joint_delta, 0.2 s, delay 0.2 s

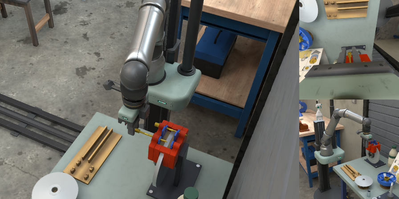R joints -29 23 -16 77 6 81 104, 554 171 235, 0 0 -100, -100 0 0, 19. Torso joints 504. Camera 1188 472 1096, -64 -26 -72, -41 91 4

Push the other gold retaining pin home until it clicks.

R508495498507500498490500
